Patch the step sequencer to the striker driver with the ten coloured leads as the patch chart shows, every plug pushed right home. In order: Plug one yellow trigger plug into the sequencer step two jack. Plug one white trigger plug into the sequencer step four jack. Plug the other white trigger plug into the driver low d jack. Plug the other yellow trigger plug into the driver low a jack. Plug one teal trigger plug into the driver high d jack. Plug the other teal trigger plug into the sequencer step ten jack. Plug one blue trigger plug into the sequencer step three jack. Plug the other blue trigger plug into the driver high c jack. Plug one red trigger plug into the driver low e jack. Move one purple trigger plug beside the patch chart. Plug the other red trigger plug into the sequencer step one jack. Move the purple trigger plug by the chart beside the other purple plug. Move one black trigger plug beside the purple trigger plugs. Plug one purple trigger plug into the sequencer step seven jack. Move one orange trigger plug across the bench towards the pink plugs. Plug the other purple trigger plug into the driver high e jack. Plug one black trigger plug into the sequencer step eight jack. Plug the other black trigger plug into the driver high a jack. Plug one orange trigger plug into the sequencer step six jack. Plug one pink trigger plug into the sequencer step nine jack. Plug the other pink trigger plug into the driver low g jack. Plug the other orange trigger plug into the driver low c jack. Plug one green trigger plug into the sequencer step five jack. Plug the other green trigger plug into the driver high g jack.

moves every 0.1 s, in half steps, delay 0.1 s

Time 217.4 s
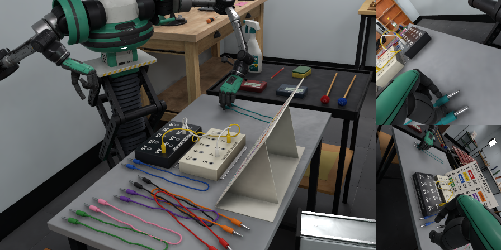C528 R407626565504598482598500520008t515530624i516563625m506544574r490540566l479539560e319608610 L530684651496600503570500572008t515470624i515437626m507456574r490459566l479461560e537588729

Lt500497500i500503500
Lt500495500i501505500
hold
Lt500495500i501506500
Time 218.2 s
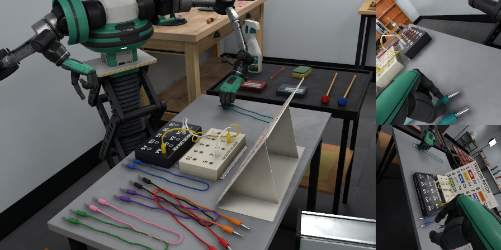C528 R407626565504598482598500520008t515530624i516563625m506544574r490540566l479539560e319609610 L530684650496600503570500572002t515466625i516441627m507456574r490459566l479461560e537588729

Lt501485495m500500497r500500497l501500497
Lm500500497r500500497l501500497
Lm500500497
Lm500500497r500500497l500500498
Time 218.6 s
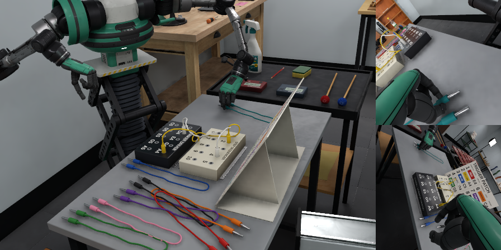C528 R407626565504598482598500520008t515530624i516563625m506544574r490540566l479539560e319609610 L530684651496600503570500572001t515464624i516441625m507456570r490459562l479461556e537588729

L502504503503500501500m500500497r500500497l500500498
L504504502508500509500
L506504498516500516500m500500497r500499497l500499498
L507504495523502523500
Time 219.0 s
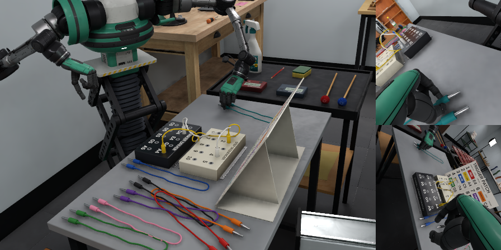C528 R407626565504598482598500520008t515530624i516563625m506544574r490540566l479539560e319609610 L530684651492599507570501572001t515465624i516441625m507456567r490460559l479460554e537588728

L508504494527500525500m500500497l500499498
L507504493528500527500
L505504494529500528500t502487496m500499498r499499499l500499499e506518428
L507506495528500530500
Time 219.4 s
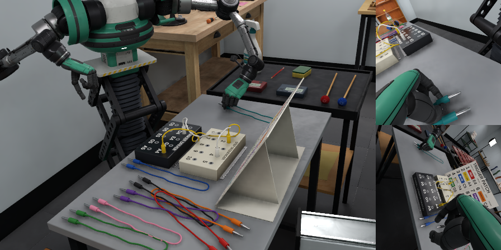C528 R407626565504598482598500520008t515530624i516563625m506544574r490540566l479539560e319609610 L531684650475594525570500572001t515464624i516441625m507456564r490459557l479459552e539591718

L508506494529500528500
L507508495529500528500
L507508495529500528500
L507508495525500526500e476556436
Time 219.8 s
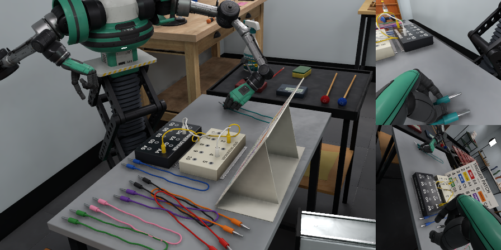C528 R407626565504598482598500520008t515530624i516563625m506544574r490540566l479539560e319608610 L532684650457580542570500572001t516465624i516442625m507455563r490458556l478459551e539597703

L505506497521502520500e474554448
L502506499513500513500
Lt499486495r500499499
hold
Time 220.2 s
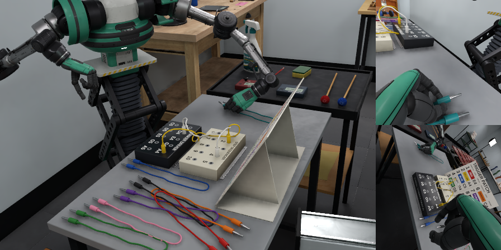C528 R407626565504598482598500520008t515530624i516563625m506544574r490540566l479539560e319608610 L532685649447568551570500572002t517465624i516442625m507455563r490458556l478459551e534606692

hold
L501502502
hold
L501500502
